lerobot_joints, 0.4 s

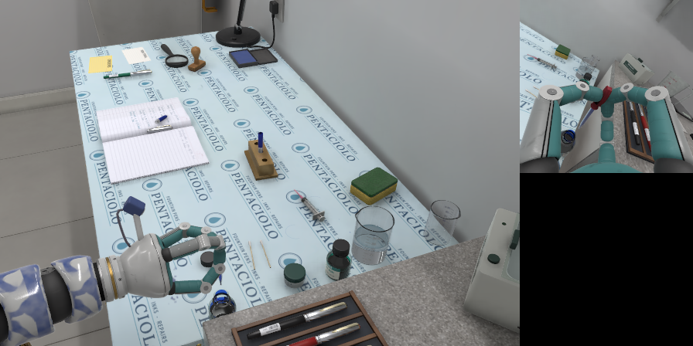R joints -48 -12 -2 27 61 10 29, 473 7 197, 94 35 -6, 35 -94 3, 4, tips 0 -14 132, 8 5 131, -5 5 131. Torso joints 801. Camera 484 -490 723, 7 79 -62, 100 -8 0
{"j1.pos": -48.4, "j2.pos": -11.6, "j3.pos": -2.2, "j4.pos": 26.7, "j5.pos": 60.6, "j6.pos": 10.0, "j7.pos": 29.0, "grip.pos": 3, "thumb_x.pos": 0.0, "thumb_y.pos": -13.8, "thumb_z.pos": 131.6, "index_x.pos": 7.9, "index_y.pos": 5.1, "index_z.pos": 131.3, "middle_x.pos": -5.5, "middle_y.pos": 4.8, "middle_z.pos": 131.2, "t1.pos": 800.7}

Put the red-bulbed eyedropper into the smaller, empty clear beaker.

{"j1.pos": -48.4, "j2.pos": -11.5, "j3.pos": -2.3, "j4.pos": 26.7, "j5.pos": 60.5, "j6.pos": 10.0, "j7.pos": 28.8, "grip.pos": 0, "thumb_x.pos": 0.0, "thumb_y.pos": -8.2, "thumb_z.pos": 128.3, "index_x.pos": 3.0, "index_y.pos": 1.3, "index_z.pos": 127.2, "middle_x.pos": -3.5, "middle_y.pos": -1.2, "middle_z.pos": 129.2, "t1.pos": 800.7}
